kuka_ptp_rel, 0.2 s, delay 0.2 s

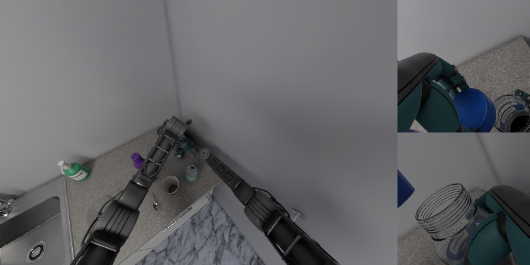R joints 42 2 -46 39 104 -13 -4, 705 53 88, 15 88 -45, 99 -17 0, 86, tips 15 -6 124, 21 105 125, 4 85 125, -13 87 122. L joints 51 -1 -40 63 -6 -95 71, 681 84 209, 0 0 -100, -75 -66 0, 56, tips 15 -10 125, 25 -81 125, 6 -80 125, -10 -43 55. Torso joints 639. Base. Camera 235 -12 808, 62 -10 -78, -15 -99 0

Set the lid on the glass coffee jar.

R: PTP_REL {A1 -0.01, A2 -0.08, A3 -0.03, A4 -0.05, A5 0.01, A6 0.06, A7 -0.01}
R: GRIP(56.1)
R: SET_middle({middle_x 1.0, middle_y -2.5, middle_z -0.9})
L: PTP_REL {A1 4.33, A2 -3.01, A3 -3.37, A4 -8.60, A5 2.94, A6 2.03, A7 4.55}
L: GRIP(41.1)
SET_torso({t1 -1.1})
